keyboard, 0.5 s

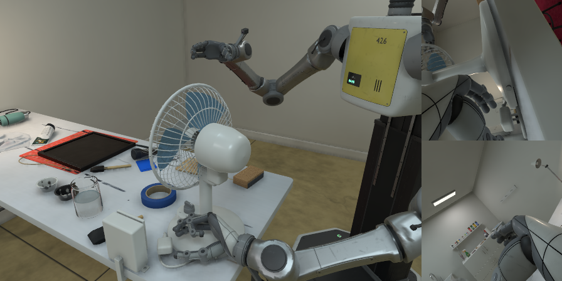R 6 110 1026, -6 9 -99, -98 -19 4, 104, tips 9 -10 133, 25 112 135, 7 113 135, -11 113 131. L -74 487 539, -97 26 -3, 9 24 -97, 48, tips 14 -20 134, 25 -84 135, 6 -84 135, -11 -44 71. Camera 539, 0 39 92, 100 1 0

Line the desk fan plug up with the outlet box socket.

L> a15 f17 w12 k1 q1 z3 thumb 1 0 0 middle 0 1 1 ring -1 0 0
